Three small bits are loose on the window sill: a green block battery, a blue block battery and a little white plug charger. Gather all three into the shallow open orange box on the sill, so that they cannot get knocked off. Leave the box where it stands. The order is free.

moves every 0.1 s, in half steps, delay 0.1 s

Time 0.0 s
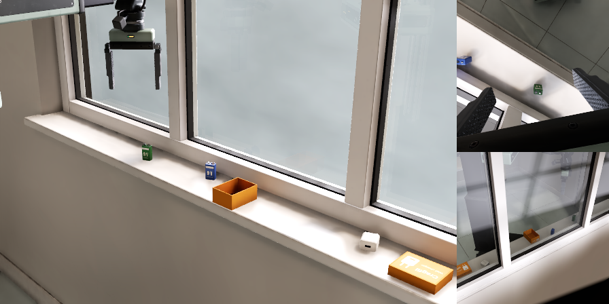C521 R437597622500600500400500499110e425530600

hold
R500504500
R500512500e500512500
R500524500e500524500
R500536500e500536500
R500546500e500542500
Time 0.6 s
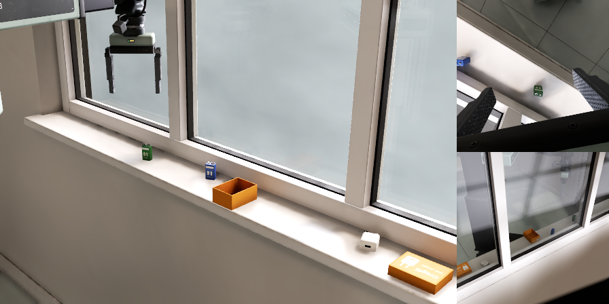C521 R437601622500600500400500499110e425533600

R500554500e500544500
R500558500e500544500
R500554500e500542500
R500556500e500542500
R500556500e500542500
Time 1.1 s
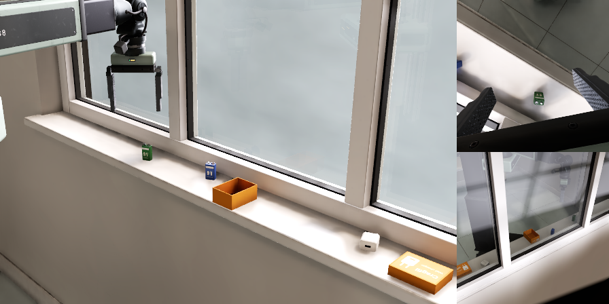C521 R437614622500600500400500499110e425545600

R500556500e500542500
R500556500e500542500
R500556500e500542500
R500556500e500542500
R500556500e500542500
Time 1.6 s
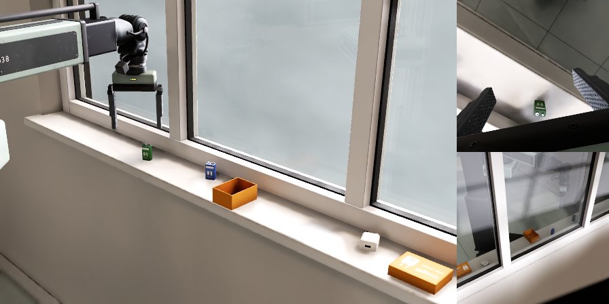C521 R437626622500600500400500499110e425558600

R500554500e500542500
R500554500e500542500
R500548500e500542500
R500538500e500538500
R500522500e500522500
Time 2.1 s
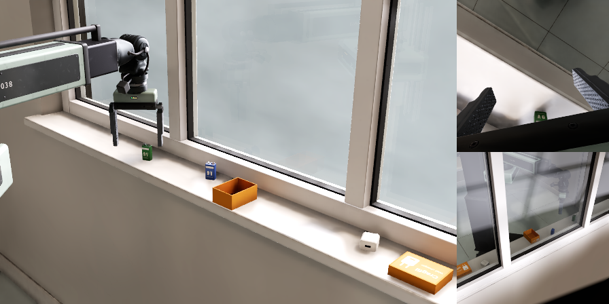C521 R437639622500600500400500499110e425572600

hold
hold
R525498481500502500496
R551500464500504500490
R571500449500506500500
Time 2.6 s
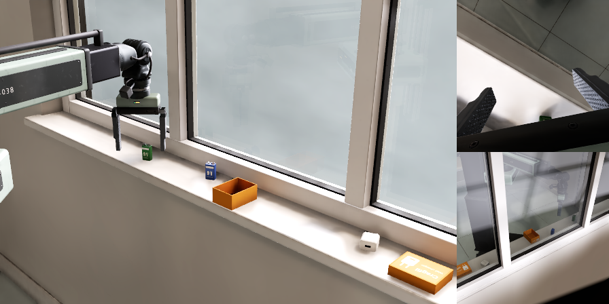C521 R443640618500600500400500500110e429573597

R583500440500506500484
R588500437500506500500
R589500438500508500494
R589500438498508499500
R588500437498506499493
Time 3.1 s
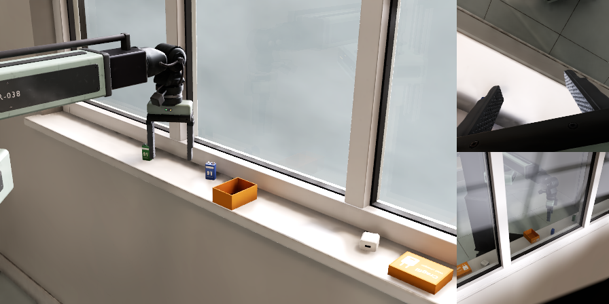C521 R466640601499600500400499507088e450573582

R588500437498506499500
R588500437498508499494
R589500438500508497500
R589500438500506497494
R588500437498506499500
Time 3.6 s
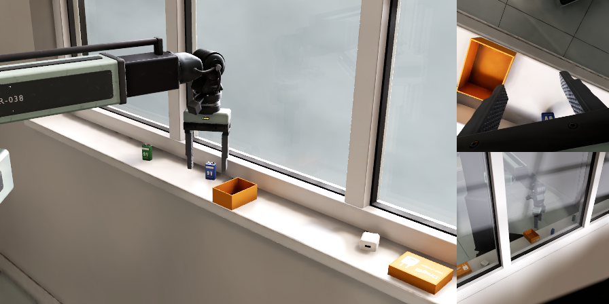C521 R491640583500600500401500513069e471573568

R588500437498506499494
R588500437498508499500
R588500437500508500494
R589500438501506498500
R589500438500506497500
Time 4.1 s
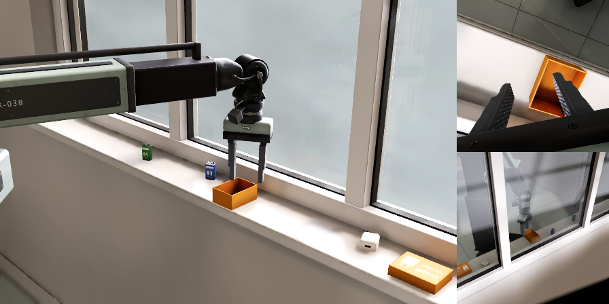C521 R516640566499600501402499520057e494573554

R587500438498508499500
R587500438498508499500
R588500437498506499500
R588500437498506499500
R588500437500508497500
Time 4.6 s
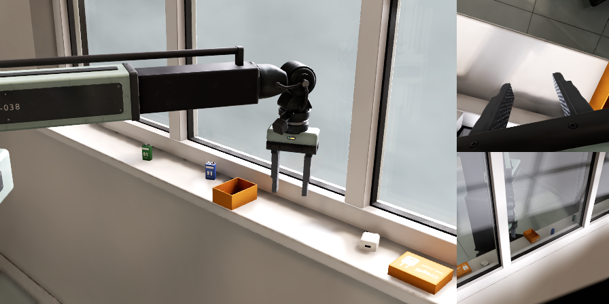C521 R540640548499600500404499526057e517573540

R588500437500508497500
R587500438500506500500
R588500440500506500500
R589500438498506499500
R584500439498506499500
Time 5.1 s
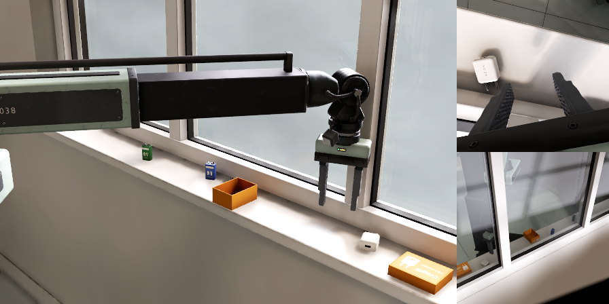C521 R562640533499600500405499532057e536573528

R565500452500506497500
R546500467500504497500
R522500485
R507500495
hold
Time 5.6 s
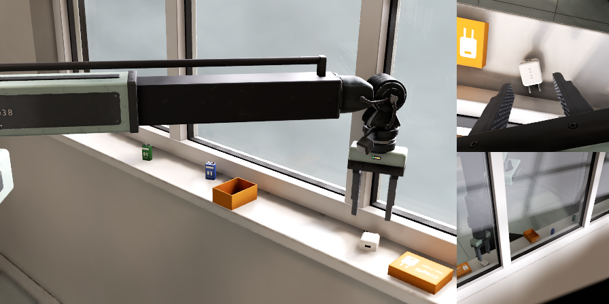C521 R576640523500600500406500535057e551573519

hold
R501500498500504500500
R504500498500506500500
hold
R501500498
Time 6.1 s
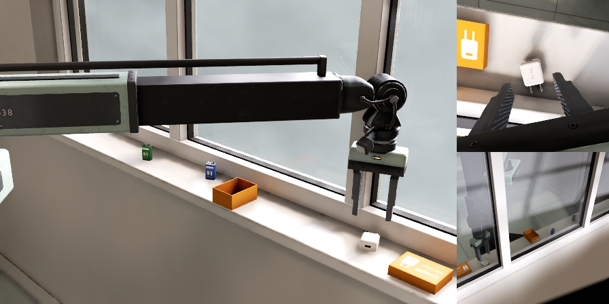C521 R576640523500600500407500538057e551573518

hold
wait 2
R499510502e502510501
R500526500e502526501
R500542500e503538500
R500552500e503544500
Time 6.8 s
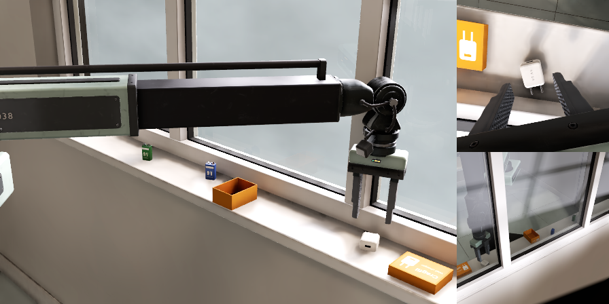C521 R576644523500600500407500538057e551578518

R500554500e502544501
R500550500e503544500
R500540500e503540500
hold
hold
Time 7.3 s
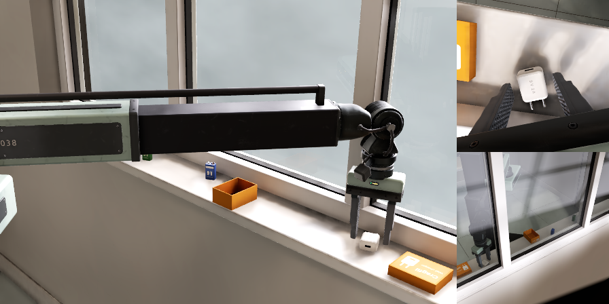C521 R576656523500600500407500538057e551589518

hold
R500500500
hold
R500500500500500500473
hold
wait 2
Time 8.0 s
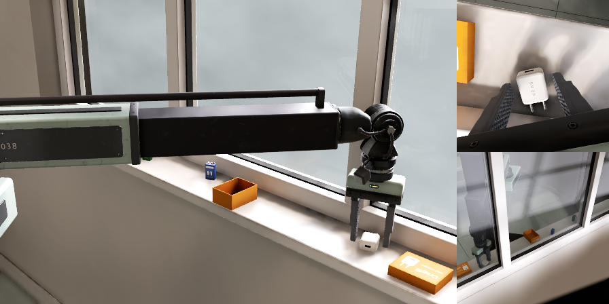C521 R576656523500600500407500538057e551589518

hold
hold
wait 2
R500496500
R500484500e502484501
R500466500e502468501
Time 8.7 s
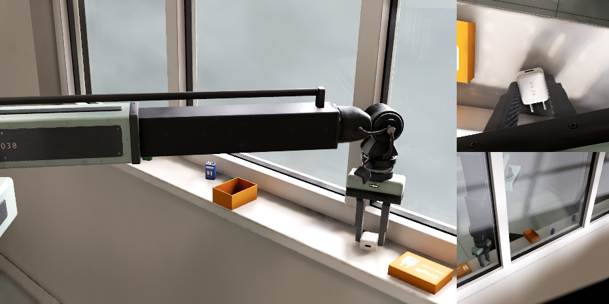C521 R576654523500600500407500538035e551587518

R499452502e502458501
R499446502e502456501
R500446500e503456500
R500452500e503458500
R500464500e503466500
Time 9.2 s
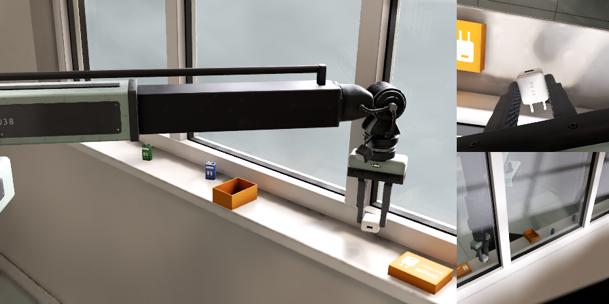C521 R576642523500600500407500538035e551575518

hold
hold
hold
hold
R474500513500504500500
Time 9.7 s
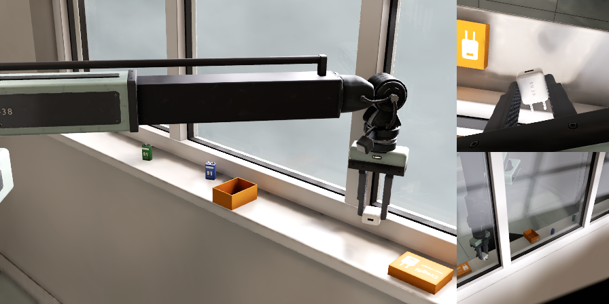C521 R576640523500600500407500538035e551573518

R448500530500508500500
R425500543500510500500
R415500550499510502500
R411500555500510503500
R411498558502512501500
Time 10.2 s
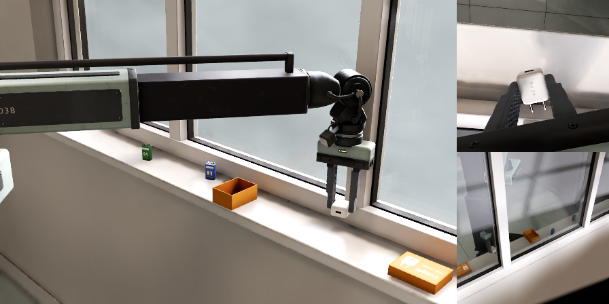C521 R556640535500600500411500546035e532573529

R413498556502512501500
R411500558502512501500
R413500559499512502500
R416500559499512502500
R416498561502512501500
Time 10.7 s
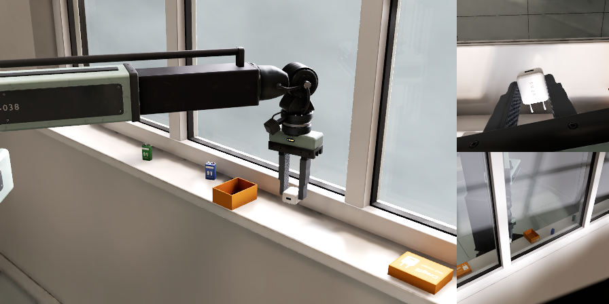C521 R534640549501600499417501555035e513573539

R418498563502510501500
R418500563502510501500
R418500565502512501500
R418500565500512503500
R422500563499512502500
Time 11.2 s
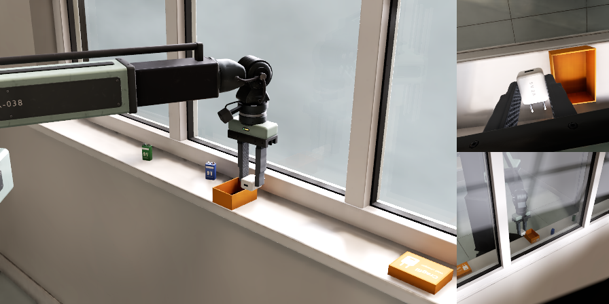C521 R511640566501600500423500564035e491573553

R440500550500510500500
R460500535502506501500
R481500518
hold
hold
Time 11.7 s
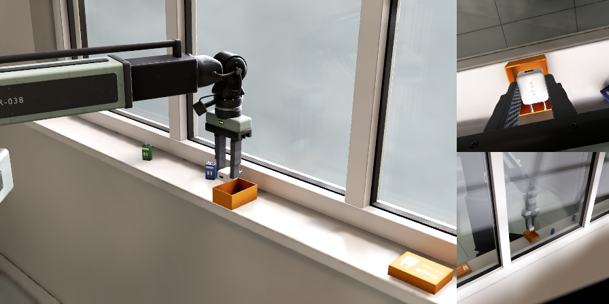C521 R499640577500600500427500569035e478573563

hold
R505500494
R509500489500502500500
hold
hold
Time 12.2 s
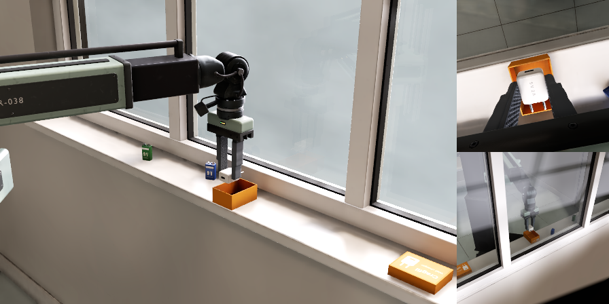C521 R500640575500600500428500569035e479573562

hold
R500504500
R500518500e498518499
R500534500e498534499
R500546500e498542499
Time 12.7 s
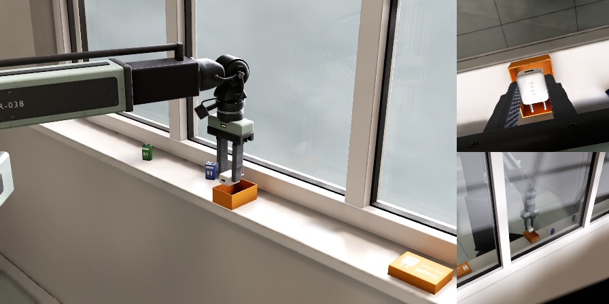C521 R500643575500600500428500569035e480575562

R500552500e498544499
R500550500e498544499
R500544500e498544499
R500528500e498528499
hold
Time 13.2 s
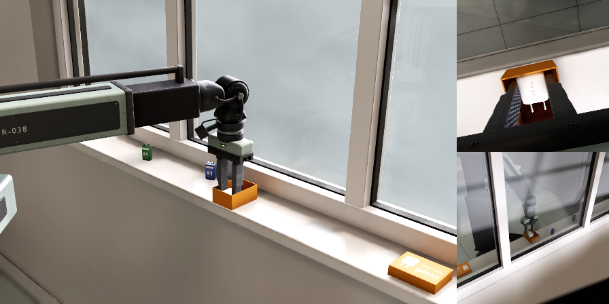C521 R500655575500600500428500569035e479588562

hold
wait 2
R500500500500500500510
R500500500500500500503
hold
hold
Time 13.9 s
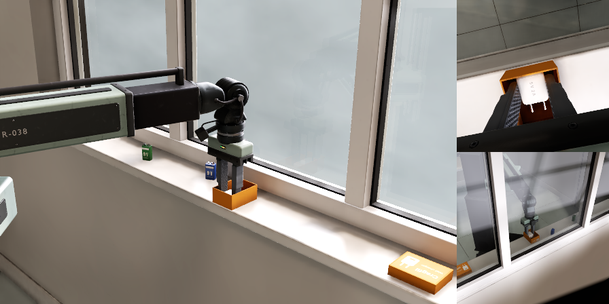C521 R500655575500600500428500569035e480588562

hold
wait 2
R500494500
R500482500e498482499
R500466500e498468499
R500454500e498458499
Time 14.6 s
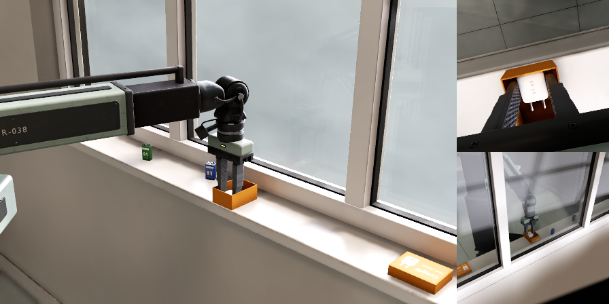C521 R500653575500600500428500569038e480586562

R500452500e498456499
R500462500e498462499
R500480500e498480499
hold
hold
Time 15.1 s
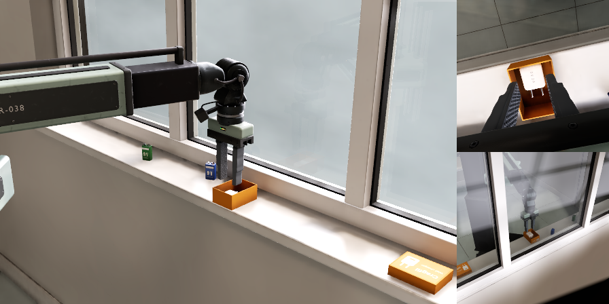C521 R500643575500600500428500569038e480576562

R500500500
hold
hold
R489498514500506500500
R471498533500516500500
R455500554500526500500
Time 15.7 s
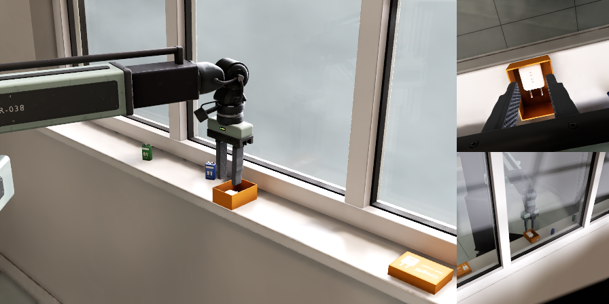C521 R499643577500600500430500572038e477576565

R445500566500534500497
R440500573500536500500
R439500574500536500500
R439500574502538501500
R439500571502538501500
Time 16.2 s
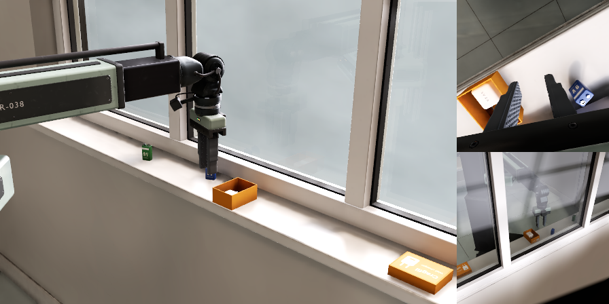C521 R483643596501600499457501590035e463576581

R439500571502536501500
R440500573502536501500
R440500573502536501500
R440500573500536500500
R440500573500536500500
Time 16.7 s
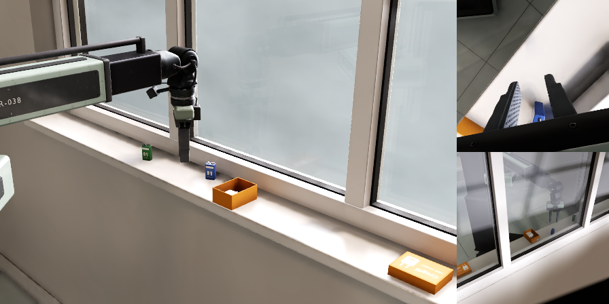C521 R466643616500600500491500600035e449576599

R440500573502536501500
R440500573502538501500
R440500573502538501500
R439500574502536501500
R440500573502536501500
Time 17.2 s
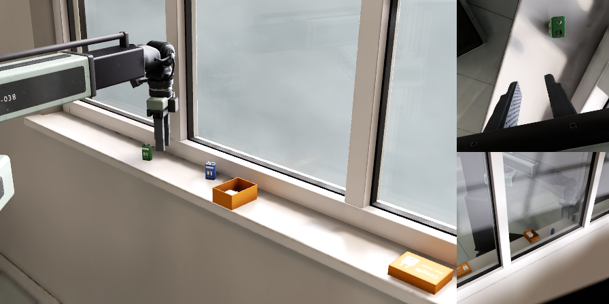C521 R449643636500600500527500596035e435576617

R450500560500530500500
R464500543500522500500
R479500524502512501500
hold
hold
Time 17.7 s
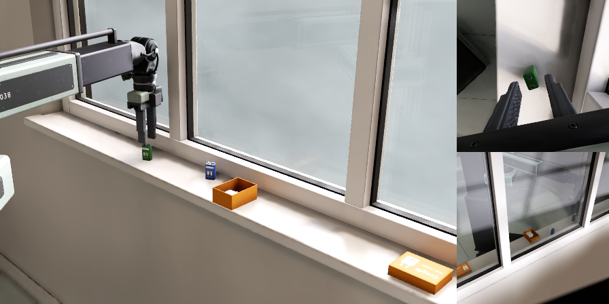C521 R439643649500600500546500589035e428576626

R500500497500494500500
R501500496500488500500
R501500496500488500500
R501500496500490500500
R501500498500494500500
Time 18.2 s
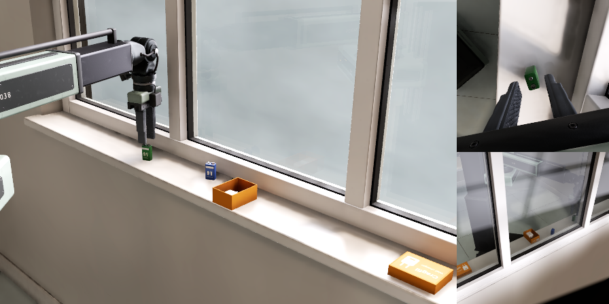C521 R439643648500600500539500592035e428576625

hold
hold
hold
R500504500
R500516500e500516497
R500526500e500526497
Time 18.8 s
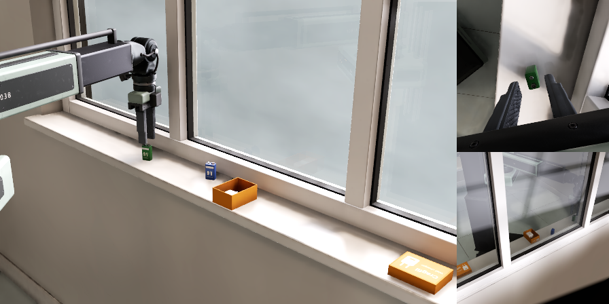C521 R439644648500600500538500593035e429578625

R500526500e500526497
R500514500e500516497
hold
hold
hold
